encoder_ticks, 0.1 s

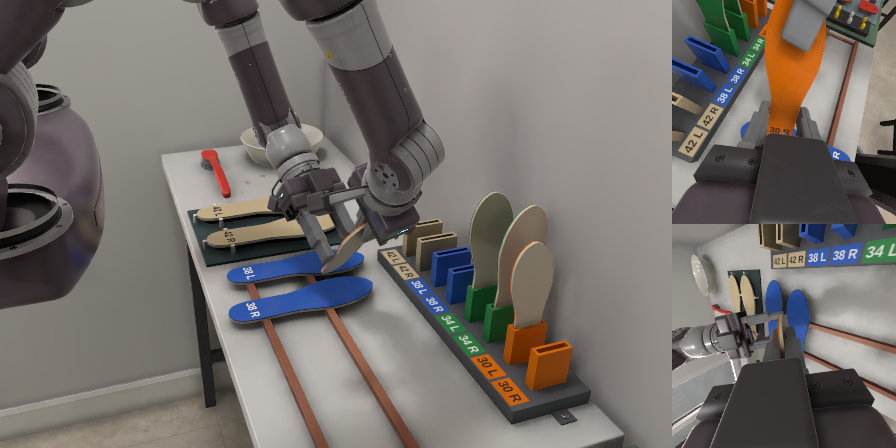R joints 0 35 41 77 70 45 -69, 491 -38 173, 10 67 -74, 20 -74 -64, 9. L joints 1 38 61 64 90 48 -158, 472 29 109, 21 -74 -64, -97 -26 -1, 41. Torso joints 809. Base. Camera 169 -790 598, 30 84 -46, 94 -34 0
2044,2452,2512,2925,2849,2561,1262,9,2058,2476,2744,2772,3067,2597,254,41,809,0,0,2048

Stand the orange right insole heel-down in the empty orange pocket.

2044,2452,2512,2925,2849,2560,1263,0,2058,2476,2744,2772,3067,2597,254,36,809,0,0,2048
